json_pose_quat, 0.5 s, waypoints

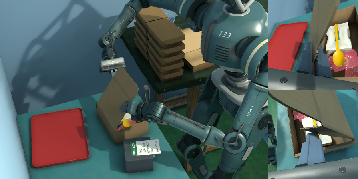R 436 -256 140, 16 71 -68, 99 -11 12, 0. L 482 -89 157, 25 -85 -46, -79 10 -61, 6. Base. Camera 1029 1114 1349, -34 -69 -64, -88 47 -4
{"right": {"position": [0.436, -0.256, 0.140], "rotation": [0.222, -0.670, -0.627, -0.330], "gripper": 0.000}, "left": {"position": [0.482, -0.089, 0.157], "rotation": [0.138, 0.447, -0.730, 0.499], "gripper": 0.006}, "base": [0.000, 0.000, 0.000]}

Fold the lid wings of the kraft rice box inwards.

{"right": {"position": [0.423, -0.256, 0.106], "rotation": [0.177, -0.671, -0.644, -0.322]}, "left": {"position": [0.456, -0.086, 0.130], "rotation": [0.019, 0.348, -0.733, 0.585], "gripper": 0.000}}
